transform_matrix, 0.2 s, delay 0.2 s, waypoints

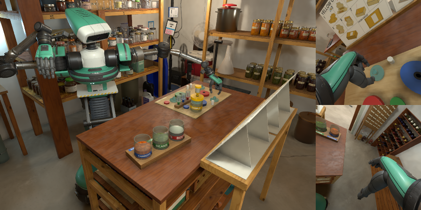R 375 -211 359, 0 0 -100, 100 0 0, 96, tips 15 -12 123, 21 106 124, 4 106 125, -13 107 122, -28 104 102. L 277 828 73, 0 0 -100, -75 -66 0, 23, tips 15 -20 124, 15 -73 125, 6 -43 74, -9 -40 66, -22 -39 60. Base. Camera 1502 -30 686, -85 28 -45, 32 95 0
right matrix: 0.000 1.000 -0.002 0.375 1.000 0.000 -0.002 -0.211 -0.002 -0.002 -1.000 0.359; gripper: 0.096; thumb: 0.015 -0.012 0.123; index: 0.021 0.106 0.124; middle: 0.004 0.106 0.125; ring: -0.013 0.107 0.122; little: -0.028 0.104 0.102
left matrix: 0.661 -0.750 -0.001 0.277 -0.750 -0.661 -0.003 0.828 0.001 0.003 -1.000 0.073; gripper: 0.023; thumb: 0.015 -0.020 0.124; index: 0.015 -0.073 0.125; middle: 0.006 -0.043 0.074; ring: -0.009 -0.040 0.066; little: -0.022 -0.039 0.060
base: 0.000 0.000 0.000

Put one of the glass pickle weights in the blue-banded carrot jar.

right matrix: 0.000 1.000 -0.001 0.375 1.000 0.000 0.000 -0.211 0.000 -0.001 -1.000 0.359
left matrix: 0.661 -0.750 -0.002 0.278 -0.750 -0.661 -0.002 0.828 0.000 0.003 -1.000 0.071; gripper: 0.022; little: -0.021 -0.039 0.060
